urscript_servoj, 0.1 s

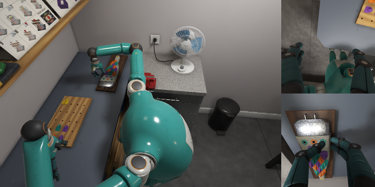R joints 119 120 -97 104 98 -89 17, 373 -563 103, 0 -12 -99, 99 -15 2, 13, tips 0 -16 146, 12 15 147, -12 14 147. L joints 123 72 -54 108 -59 115 -16, 400 189 283, 0 0 -100, 0 -100 0, 126, tips 0 75 145, 12 -74 147, -12 -74 147. Torso joints 412. Base. Camera 53 495 1002, 0 -69 -73, -100 2 -2
servoj([2.0719, 2.0860, -1.6981, 1.8115, 1.7020, -1.5462, 0.2957]) # right
rq_move(228) # right
set_thumb([0.000, -0.016, 0.146]) # right
set_index([0.012, 0.015, 0.147]) # right
set_middle([-0.012, 0.014, 0.147]) # right
servoj([2.1518, 1.2608, -0.9386, 1.8807, -1.0366, 2.0009, -0.2851]) # left
rq_move(0) # left
set_thumb([0.000, 0.075, 0.145]) # left
set_index([0.012, -0.074, 0.147]) # left
set_middle([-0.012, -0.074, 0.147]) # left
set_torso([0.412])
set_base([0.000, 0.000, 0.0000])

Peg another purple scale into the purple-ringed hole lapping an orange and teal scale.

servoj([2.0605, 2.0066, -1.6583, 1.8906, 1.7216, -1.5495, 0.4552]) # right
rq_move(227) # right
set_index([0.012, 0.014, 0.146]) # right
set_middle([-0.012, 0.015, 0.147]) # right
servoj([2.1506, 1.2612, -0.9390, 1.8813, -1.0369, 2.0002, -0.2854]) # left
